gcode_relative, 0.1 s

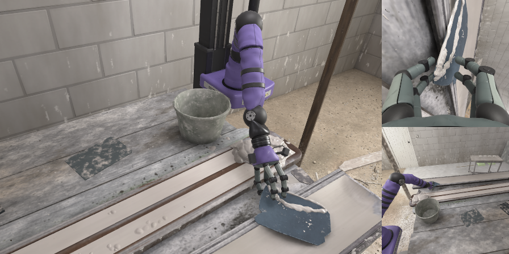R 682 -398 60, 72 -25 -64, 63 -15 76, 38, tips 18 -27 146, 18 27 147, -18 27 147, -18 -27 147. Camera 1029 -958 752, -66 46 -59, 55 83 3

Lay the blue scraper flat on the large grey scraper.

G91 G1 X-0.6 Y0.6 Z0.1 A0.0 B0.0 C0.0 S30.3
M100 (thumb) 0.0 3.4 0.0
M100 (index) 0.0 -2.2 0.0
M100 (middle) 0.0 -2.2 0.0
M100 (ring) 0.0 2.2 0.0
